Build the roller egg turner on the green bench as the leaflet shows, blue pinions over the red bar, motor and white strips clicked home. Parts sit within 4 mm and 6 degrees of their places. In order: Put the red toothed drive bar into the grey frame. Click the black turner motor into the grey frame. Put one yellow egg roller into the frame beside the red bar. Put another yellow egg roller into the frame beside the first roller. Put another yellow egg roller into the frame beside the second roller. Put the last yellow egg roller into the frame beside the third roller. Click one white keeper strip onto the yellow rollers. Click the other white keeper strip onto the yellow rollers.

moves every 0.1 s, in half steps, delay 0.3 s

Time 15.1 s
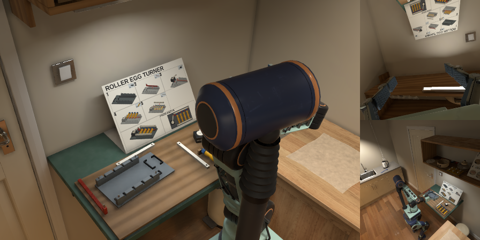C537 R561648507456507590411508456138e529620387

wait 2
Re489500514
Re480498522
R499500501500500500460e481498521
R490506501497496497460e491500514
R479516501494492491460e498500507
R459528504492484483460e504498504
R436542506488474476460
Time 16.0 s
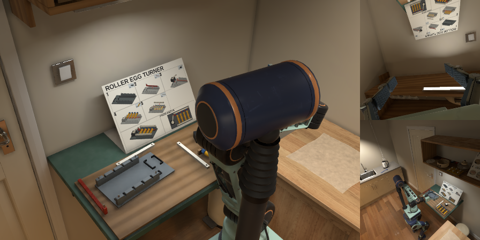C537 R561648507456507590411508456138e526619390

R424552508485468473460
R418558505486464472460e515490521
R418558502489460472460e514488531
R417560500490458473460e518488536
R418558496493456473460e521488533
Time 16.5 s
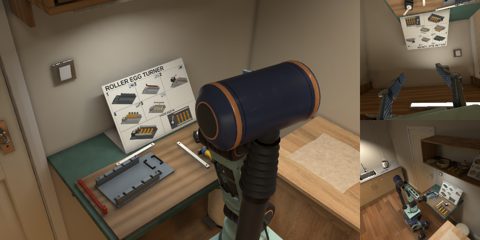C537 R547657509443524579423518439098e528618392

R418560490495456472460e526490530
R420560483496454473471e528490526
R420560478498454472500
R423560475502452470500
R424558471505450470500
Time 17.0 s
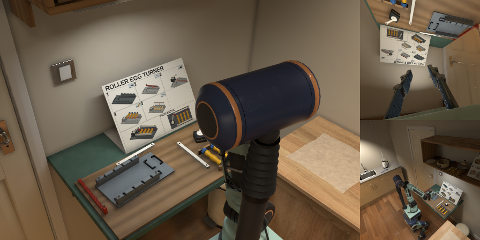C537 R524673508427547549459528413044e533615401

R427558468505450470500
R428558464505448470500
R431558461509446472500
R433558460512446472500
R434556458513444473500
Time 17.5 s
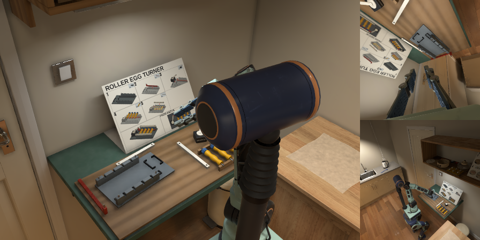C537 R503690501428568515511533406030e541613408

R434554458514444475500
R435552457516442476500
R434552452517440478500
R434550452519438479500
R433548451520438480500
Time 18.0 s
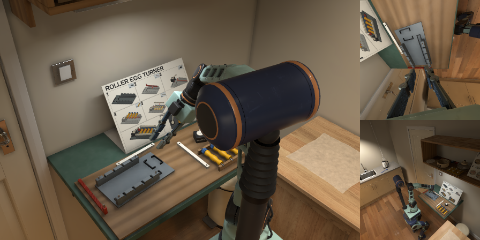C537 R484706490448585489565531431030e549613422

R433548448523438483500
R431548444524436485500
R429548441524434488500
R427548437524434488500
R430548437521436488500
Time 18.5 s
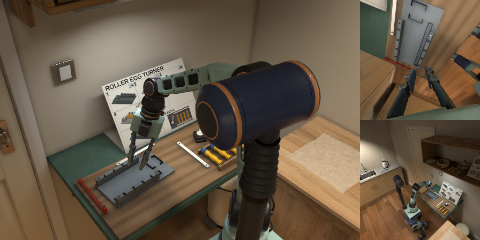C537 R465720477476595483596522486030e547617442

R430546437520438489500e416536531
R444536451517450492500e428532520
R462524464511464494500
R482512481506482497500
hold
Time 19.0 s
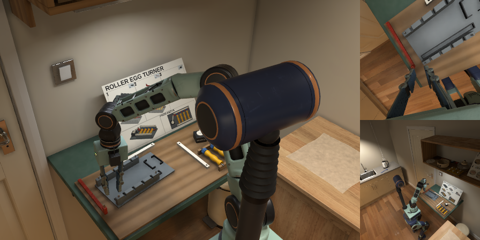C537 R446733461496600495587506548030e527626454

R499500499
hold
R500500500500500500500
R500510503
R497526503
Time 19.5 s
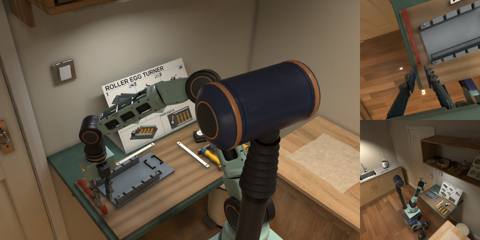C537 R440737455500600500578500562030e519629455

R497540503
R499546501
R500544500
R500538500500498500470
R500524500
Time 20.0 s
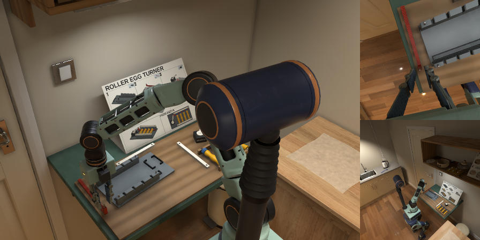C537 R440743456500600500578500563030e517631457

R500510500
hold
hold
R500482500
R501460501
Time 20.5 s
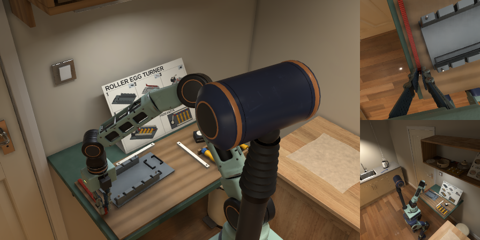C537 R440750456500600500577500563011e514634459

R504436504501496501500
R511422511500488500500e540476489
R525436529500472500500e545482503
R540462547499456499500e548490512
R554486562499442499500e552496522
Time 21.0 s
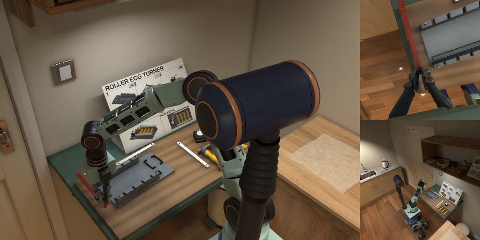C537 R440740457500600500576500565011e518631456

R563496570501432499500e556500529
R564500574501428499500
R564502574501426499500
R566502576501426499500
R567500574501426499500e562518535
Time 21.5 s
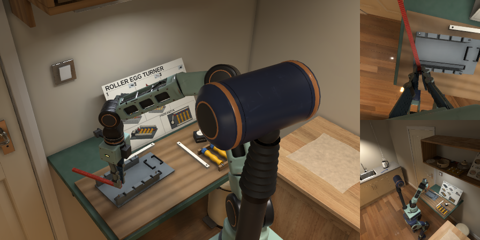C537 R454732472500600500534500594011e532628460

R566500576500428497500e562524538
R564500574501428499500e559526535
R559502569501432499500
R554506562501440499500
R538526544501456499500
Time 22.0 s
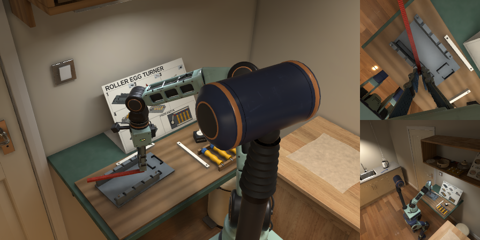C537 R472732492500600500466500594011e549632469

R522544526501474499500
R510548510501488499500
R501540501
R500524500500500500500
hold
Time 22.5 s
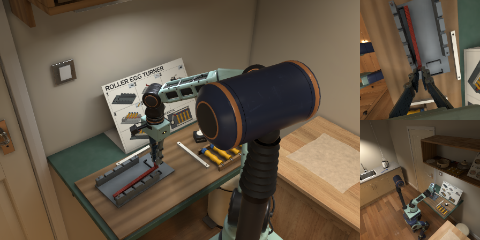C537 R483739505501600500430500572005e560639477

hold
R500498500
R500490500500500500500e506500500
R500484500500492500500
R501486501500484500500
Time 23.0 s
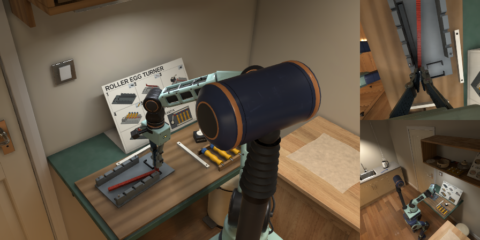C537 R483743504501600500430500571004e560641478

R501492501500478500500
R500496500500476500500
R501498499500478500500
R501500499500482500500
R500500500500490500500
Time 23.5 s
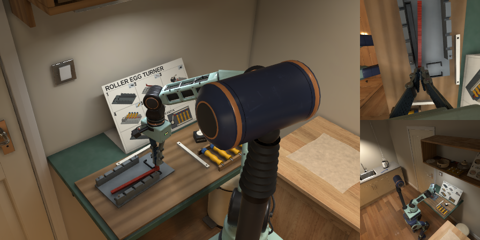C537 R483740505501600501421500561004e561641479

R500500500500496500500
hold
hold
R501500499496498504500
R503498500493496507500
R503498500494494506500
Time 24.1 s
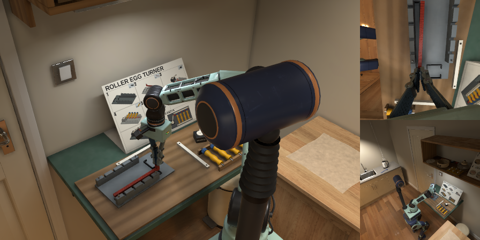C537 R483740504500600501415500553004e562642479

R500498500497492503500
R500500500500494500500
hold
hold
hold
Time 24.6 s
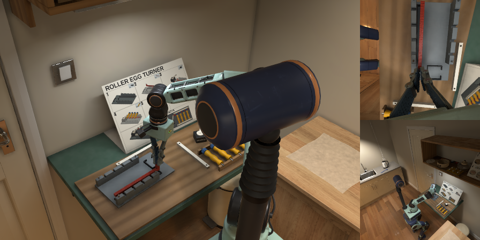C537 R484739504497600497413499549004e565644480

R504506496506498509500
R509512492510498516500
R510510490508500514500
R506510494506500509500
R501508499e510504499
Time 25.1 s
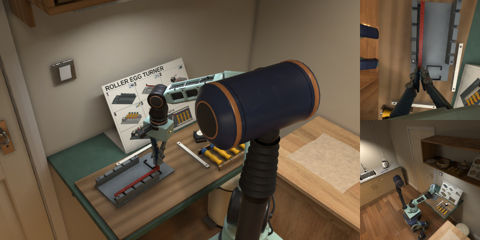C537 R484740504495600499412496547004e567643479

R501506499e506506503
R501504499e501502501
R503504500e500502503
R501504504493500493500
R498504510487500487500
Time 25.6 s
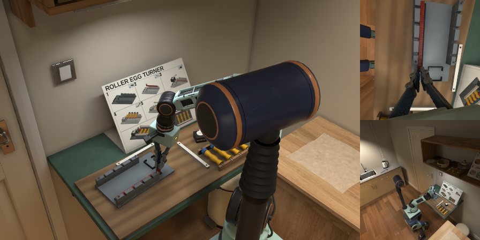C537 R485743503488599504412487547004e572642477

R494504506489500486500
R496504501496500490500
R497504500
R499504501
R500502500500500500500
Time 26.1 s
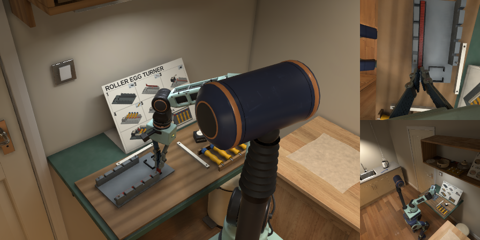C537 R485744504495600497412497547004e568645481

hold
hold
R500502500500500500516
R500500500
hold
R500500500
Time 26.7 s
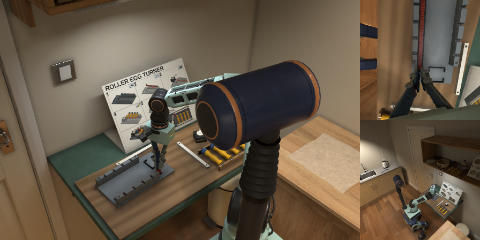C537 R485744504497600496412499547005e566645482

R500482500
R503462503500504500500
R511456514500518497500
R518460527500534497540
R531474543499552499540e512486483
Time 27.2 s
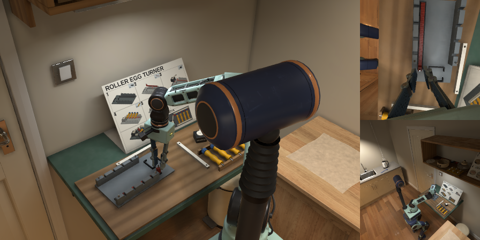C537 R485741504497600496412499548022e566645481

R540490553499566499540e510492487
R544500560499572496540e504492490
R546500561500574497500
R544500560500574497500
R546500561500574497500
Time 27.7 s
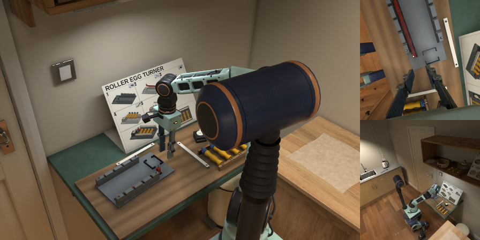C537 R492734514497600497441501581046e568640476

R543500561500574497500
R546500561500576497500e497502503
R544500560500574497500e498506507
R544502560500574497500e494506508
R544500560503574497500e491506508
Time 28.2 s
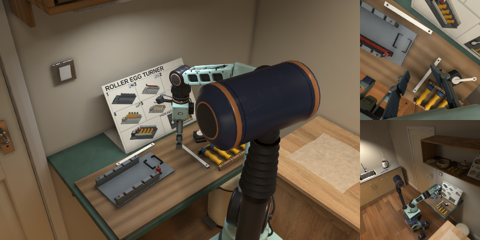C537 R505734531498600498509503600068e567639475

R544500560503574497500e493510510
R544500560501574499500
R544502560501572499500
R540508553501564499500
R532516541501552499500
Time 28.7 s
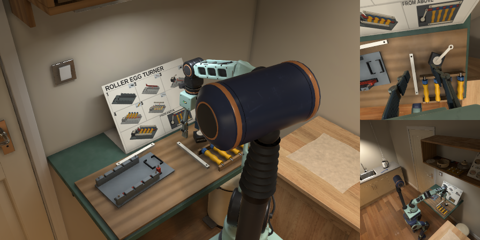C537 R518734547499600499573502569068e566641478

R521526527501534499500
R510532513501516499500
R503522506
hold
R500500500
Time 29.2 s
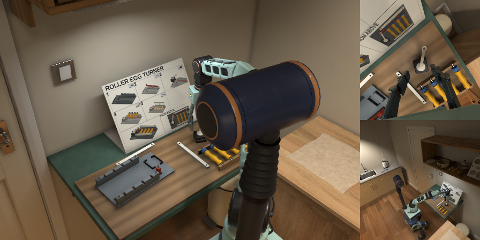C537 R526739559500600499596501527068e564646482

hold
R500504500
R501518499
R501534499
R501542499e508516511
R501540499500500500472
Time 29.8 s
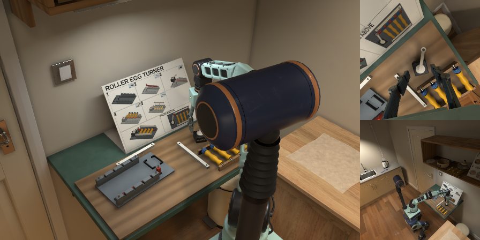C537 R527741559500600500596500527068e563647483

R501524501
R500510500
hold
R500500500
hold
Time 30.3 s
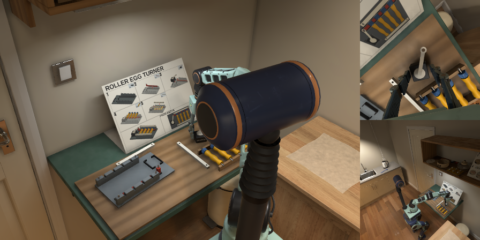C537 R527750559500600500596500527057e565650486

hold
hold
hold
R500480500
R499456499
R497428497500504500500
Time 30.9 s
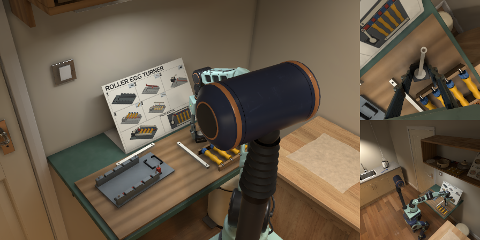C537 R527750559500600500596500527049e565650486

R494414494500510500500
R482430484499526499500
R471458476499546499500e480474480
R459484467500560500500e478474480
R454494461500570500500e472472477
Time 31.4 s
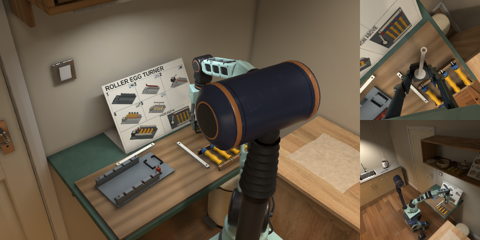C537 R526734558500600500598500520049e563645481

R451498458500576500500e466474477
R451500458500578500500e465476476
R451500458500578500500e465478476
R451498458500578500500
R451500458500576500500
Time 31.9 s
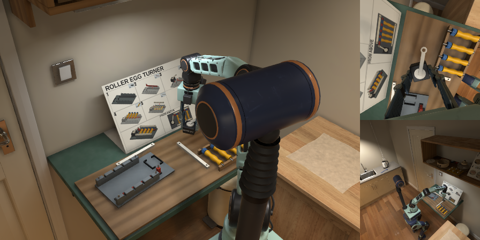C537 R514731548501600500591499459049e556637475

R451500458500576500500
R451498458499578501500
R451498458499578501500
R451498458500576500500e471488478
R450500457500578500500e471490478
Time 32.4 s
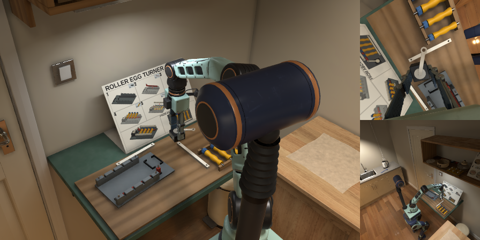C537 R500731537501600500540499408049e546631468

R450500457500578500500e469490477
R452500460499576499500e469492480
R454500461499572499500e471494481
R459504464500564500500e471496478
R471524473500548500500e456498475
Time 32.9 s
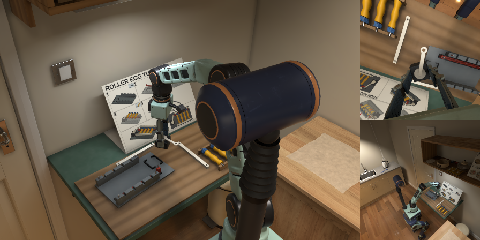C537 R486731525501600499467499406049e537628462

R482542484500530500500e444504477
R490548493500514500500e452508485
R497540500e468510495
R501522501
hold
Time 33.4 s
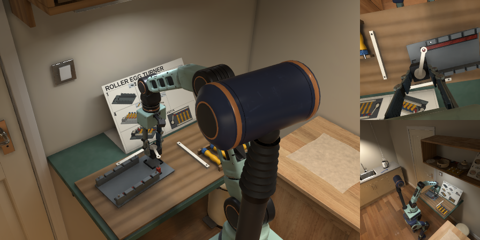C537 R478737518501600499429500430049e526628456

R500500500
hold
hold
R500506500492500500500
R500512500483500500500
R500514503483500500500
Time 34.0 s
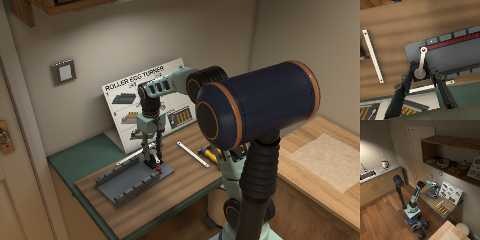C537 R478742518501600499429500430049e521629456

R499512501487500501500
R499508501
R500502503
R501500504
R501502507
